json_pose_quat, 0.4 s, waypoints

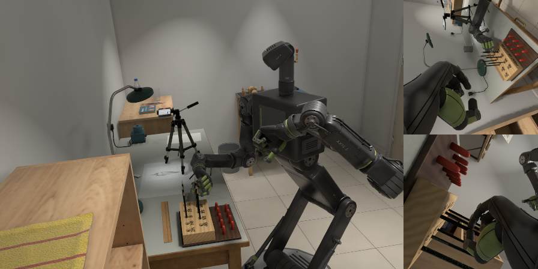R 433 -107 117, 86 46 -23, -47 88 -1, 0, tips 17 36 107, 20 53 109, 7 45 63, -10 43 56, -22 41 51. L 373 263 400, 65 -18 -74, 28 96 1, 10, tips 18 -29 106, 18 -64 108, 7 -44 74, -10 -40 66, -21 -39 60. Base. Camera 952 1002 837, -43 -83 -34, -87 48 -8
{"right": {"position": [0.433, -0.107, 0.117], "rotation": [0.602, -0.195, 0.760, 0.147], "gripper": 0.000, "thumb": [0.017, 0.036, 0.107], "index": [0.020, 0.053, 0.109], "middle": [0.007, 0.045, 0.063], "ring": [-0.010, 0.043, 0.056], "little": [-0.022, 0.041, 0.051]}, "left": {"position": [0.373, 0.263, 0.400], "rotation": [0.359, 0.132, 0.923, -0.045], "gripper": 0.010, "thumb": [0.018, -0.029, 0.106], "index": [0.018, -0.064, 0.108], "middle": [0.007, -0.044, 0.074], "ring": [-0.010, -0.040, 0.066], "little": [-0.021, -0.039, 0.060]}, "base": [0.000, 0.000, 0.000]}

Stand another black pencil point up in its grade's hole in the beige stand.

{"right": {"position": [0.432, -0.107, 0.117], "gripper": 0.010, "thumb": [0.017, 0.026, 0.107], "index": [0.018, 0.065, 0.108], "middle": [0.007, 0.044, 0.066], "ring": [-0.010, 0.042, 0.058], "little": [-0.022, 0.040, 0.053]}, "left": {"position": [0.373, 0.262, 0.400], "index": [0.018, -0.064, 0.107], "middle": [0.006, -0.043, 0.074]}}
